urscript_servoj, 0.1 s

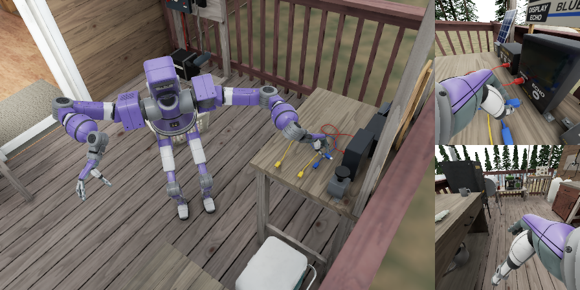R joints 49 111 -5 134 -117 72 -48, 481 -381 155, 54 19 -82, 34 -94 0, 96, tips 15 -12 123, 21 106 124, 4 106 125, -13 107 122. L joints 97 79 -57 84 35 -91 133, 513 659 62, 50 29 -82, 51 -86 0, 4, tips 15 -33 124, 16 -60 125, 7 -45 64, -10 -43 56. Torso joints 298. Base. Camera 1438 34 1256, -69 9 -72, 23 97 -10
servoj([0.8609, 1.9428, -0.0881, 2.3375, -2.0453, 1.2503, -0.8318]) # right
rq_move(0) # right
set_thumb([0.015, -0.012, 0.123]) # right
set_index([0.021, 0.106, 0.124]) # right
set_middle([0.004, 0.106, 0.125]) # right
set_ring([-0.013, 0.107, 0.122]) # right
servoj([1.6961, 1.3721, -0.9937, 1.4607, 0.6125, -1.5858, 2.3227]) # left
rq_move(245) # left
set_thumb([0.015, -0.033, 0.124]) # left
set_index([0.016, -0.060, 0.125]) # left
set_middle([0.007, -0.045, 0.064]) # left
set_ring([-0.010, -0.043, 0.056]) # left
set_torso([0.298])
set_base([0.000, 0.000, 0.0000])

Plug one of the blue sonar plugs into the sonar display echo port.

servoj([1.7392, 1.2545, -0.9896, 1.3038, 0.5279, -1.6522, 2.3426]) # left
rq_move(255) # left
set_thumb([0.019, -0.066, 0.107]) # left
set_index([0.023, -0.027, 0.107]) # left
set_base([0.000, 0.000, 0.0002])
